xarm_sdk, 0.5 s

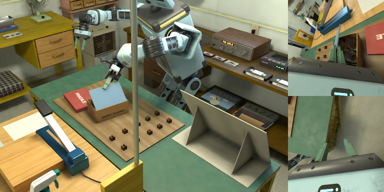R 532 -325 131, 38 33 -87, 66 -75 0, 50. L 536 316 155, 66 61 -45, 10 -66 -74, 3. Base. Camera 874 1667 966, -33 -78 -53, -92 39 0
right.set_servo_cartesian([532.3, -325.1, 131.0, -179.9, -30.0, 41.2])
right.set_gripper_position(383)
left.set_servo_cartesian([535.8, 316.2, 154.8, -121.1, -29.5, -30.8])
left.set_gripper_position(23)
base.move(0.0, 0.0, 0.0)

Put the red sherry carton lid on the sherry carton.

right.set_servo_cartesian([532.5, -324.7, 131.2, -179.9, -29.9, 41.2])
left.set_servo_cartesian([535.9, 308.6, 152.8, -121.1, -29.5, -30.8])
left.set_gripper_position(124)
base.move(0.0, 0.2, 0.0)
